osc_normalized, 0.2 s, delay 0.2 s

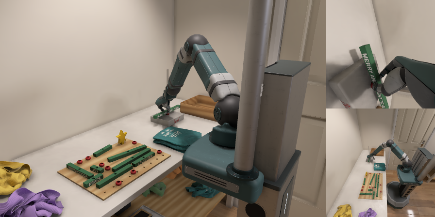R 631 -388 819, 4 -56 -83, 100 6 0, 7, tips 15 31 124, 15 61 126, 7 45 63. Base. Camera -283 837 1371, 57 -75 -33, -80 -61 0

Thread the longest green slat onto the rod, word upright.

[0.000, 0.000, 0.000, 0.000, 0.000, 0.000, 1.00, -0.004, -0.043, 0.019, -0.008, 0.057, 0.021, 0.000, 0.000, 0.000, 0.000, 0.000, 0.000]
